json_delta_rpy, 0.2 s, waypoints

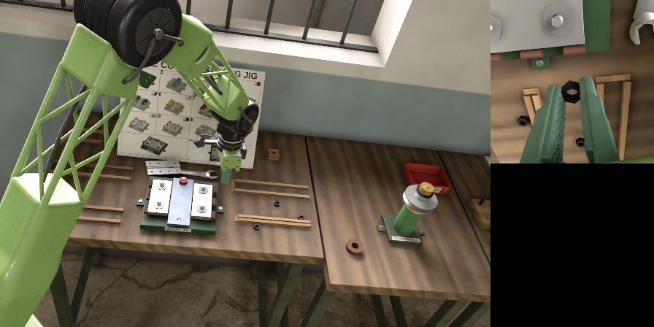R 739 26 82, 1 -1 -100, 61 79 0, 16. Base. Camera 17 -529 1003, 60 42 -68, 67 -73 15

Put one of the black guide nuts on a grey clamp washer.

{"arm": {"position": {"x": -39.8, "y": 38.3, "z": 0.0}, "rotation": {"roll": 0.4, "pitch": 0.3, "yaw": 11.5}, "grip": 0.06}, "base": {"forward": 0.2, "left": -0.1, "turn_left": 0.0}}
